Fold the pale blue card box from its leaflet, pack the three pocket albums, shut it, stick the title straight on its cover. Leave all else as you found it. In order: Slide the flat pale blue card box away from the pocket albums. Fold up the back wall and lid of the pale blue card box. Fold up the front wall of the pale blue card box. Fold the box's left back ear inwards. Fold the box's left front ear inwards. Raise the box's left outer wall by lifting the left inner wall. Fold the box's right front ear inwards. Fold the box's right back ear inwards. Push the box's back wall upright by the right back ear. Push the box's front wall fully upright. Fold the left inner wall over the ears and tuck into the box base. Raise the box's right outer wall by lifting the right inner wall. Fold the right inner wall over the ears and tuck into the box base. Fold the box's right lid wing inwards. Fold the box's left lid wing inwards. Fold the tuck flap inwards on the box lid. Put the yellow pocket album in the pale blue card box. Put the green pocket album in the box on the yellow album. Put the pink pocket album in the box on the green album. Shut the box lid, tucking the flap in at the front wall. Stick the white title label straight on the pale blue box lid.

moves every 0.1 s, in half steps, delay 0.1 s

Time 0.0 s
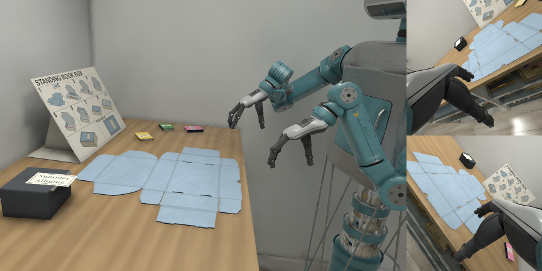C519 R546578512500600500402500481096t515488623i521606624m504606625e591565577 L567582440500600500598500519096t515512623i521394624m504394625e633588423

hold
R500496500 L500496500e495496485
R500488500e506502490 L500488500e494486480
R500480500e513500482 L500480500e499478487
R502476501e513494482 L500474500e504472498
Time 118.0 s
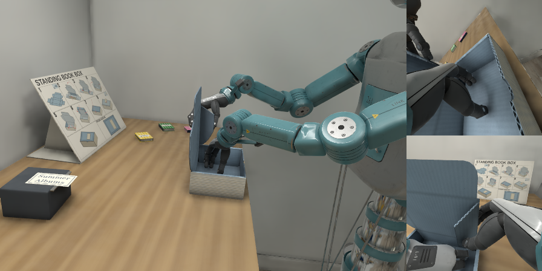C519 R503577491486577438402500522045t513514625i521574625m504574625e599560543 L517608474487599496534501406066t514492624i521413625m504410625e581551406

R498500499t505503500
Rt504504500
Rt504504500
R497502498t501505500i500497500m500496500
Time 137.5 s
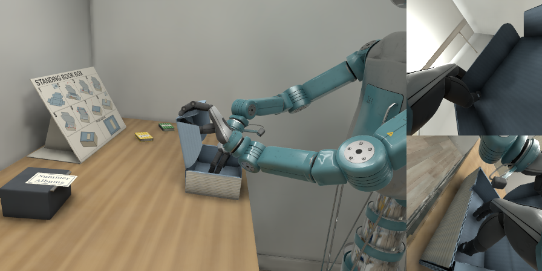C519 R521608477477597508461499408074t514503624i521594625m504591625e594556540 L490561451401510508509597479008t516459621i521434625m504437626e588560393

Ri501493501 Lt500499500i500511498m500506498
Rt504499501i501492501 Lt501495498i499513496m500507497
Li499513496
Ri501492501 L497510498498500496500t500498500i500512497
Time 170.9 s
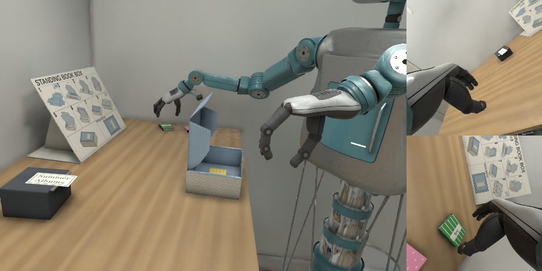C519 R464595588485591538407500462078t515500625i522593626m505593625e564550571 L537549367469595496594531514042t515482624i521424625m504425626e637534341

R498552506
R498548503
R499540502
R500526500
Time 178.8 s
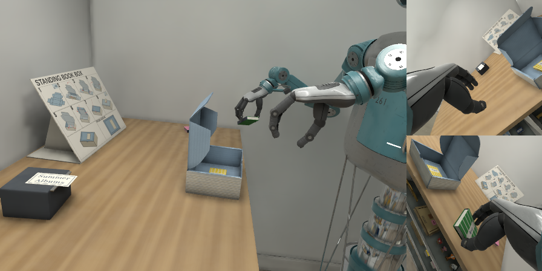C519 R554582551489599497405489470049t515513624i522578626m504576625e646564573 L548548395469595504594532487042t515482624i521424625m504425626e637533343

hold
hold
hold
hold
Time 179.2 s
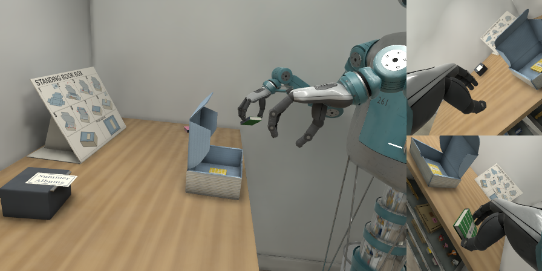C519 R555582552490599497405490471049t515513624i522578626m504576625e647564573 L547549396469595505594531486042t515482624i521424625m504425626e637533343

hold
hold
R494504475502502501500
R487506445506506502500
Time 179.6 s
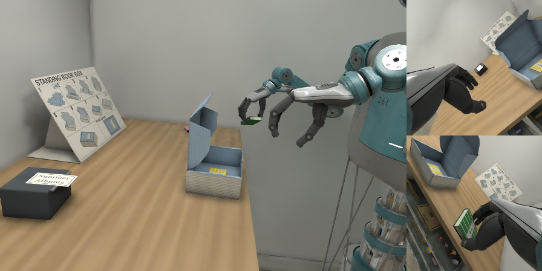C519 R555582552490599497405490471049t515513624i522578626m504576625e647564573 L547549396469595505594531486042t515482624i521424625m504425626e637533343

R481510422508508503500
R478512411508510503500
R477514405508510503500
R477512405510508504500
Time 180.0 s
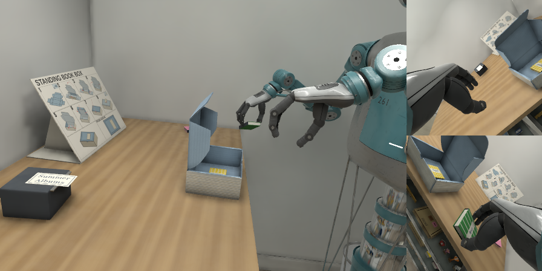C519 R552584537489599503404490476049t515513624i522578626m504576625e641568568 L548549396469595504594531486042t515482624i521424625m504425626e637533343

R477512405510508504500
R476512402508510503500
R476512402509510501500
R475512404511510502500
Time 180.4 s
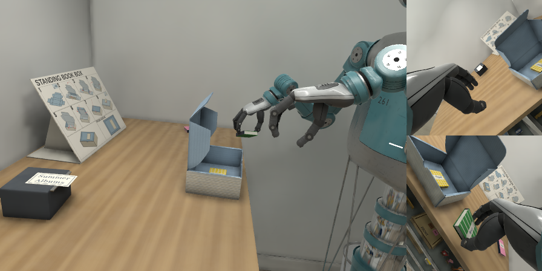C519 R546587517487599510402489482049t515513624i522578626m504576625e629575555 L548549396469595504594531486042t515482624i521424625m504425626e637533343

R472510406512512500500
R469506407513514499500t503517498i498488498
R467500406514514497500
R464496407513516494500e430474409
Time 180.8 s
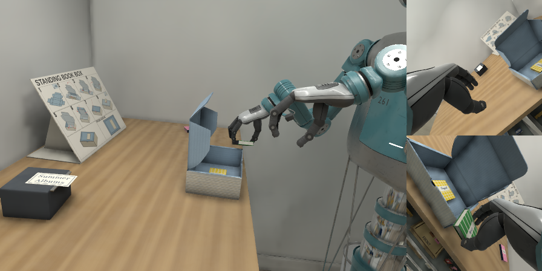C519 R540589498489597520401491490049t516513624i522579626m504576625e616577535 L548549396469595504594531486042t515482624i521424625m504425626e637533343

R459492408514518492500e426460408
R455490410516520493500e432450398
R453492409517520492500t500517498e441440392
R453500416515518491500e441424406
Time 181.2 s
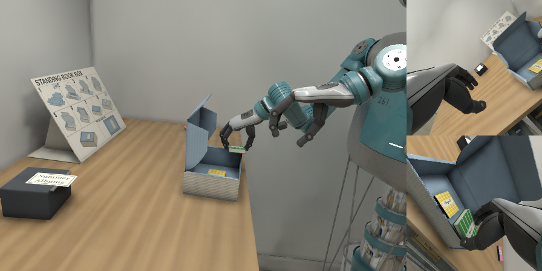C519 R532587479497595532400496503049t517513624i521579625m504575625e601569514 L548549396469595504594531486042t515482624i521424625m504425626e637533343

R454530442510512495500e448430444
R453558473506506499500e462446474
R463568495501504498500e476468490
R475560503e485482498
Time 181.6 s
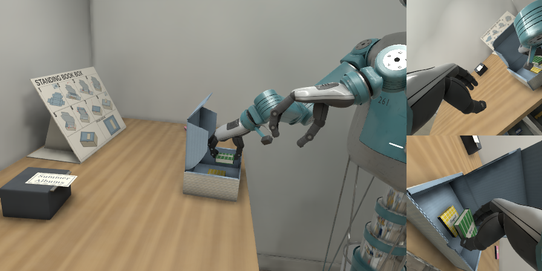C519 R522592466505591541401500513049t517513624i521579625m504575625e590555500 L548549396469595504594531486042t515482624i521424625m504425626e637533343

R489550503e493494503
R496538502t499517498i500488498e495496504
R499524502
hold
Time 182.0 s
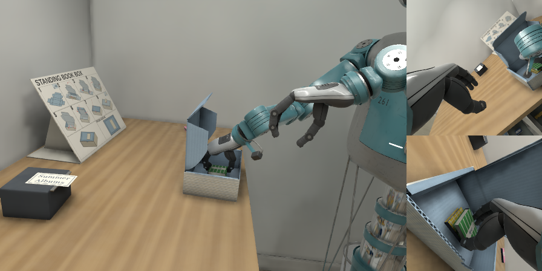C519 R519603466506591541401500514049t517513624i521578625m504575625e588552499 L548549396469595505594531486042t515482624i521424625m504425626e637533343

R501506503
hold
R500500500500500500500
hold
hold
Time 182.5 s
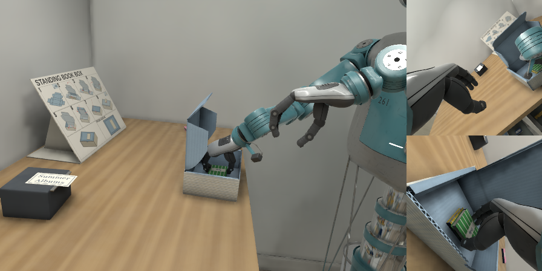C519 R519603466505591541401499514049t516513624i521578625m504575624e588551499 L548549396469595505594531486042t515482624i521424625m504425626e637533343

R499502502
R500500500500500500500
hold
hold
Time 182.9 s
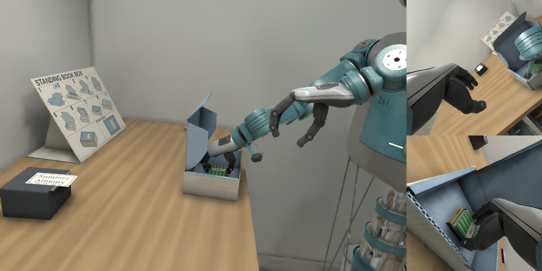C519 R519603466505591541401499514049t515513624i521578625m504576624e588551499 L548549396469595505594531486042t515482624i521424625m504425626e637533343

hold
Rt500516498i499489499m501497501
Rt500508499i500495499m500499500
Rt500499500i500500499m500500499
Ri500501500m500501500
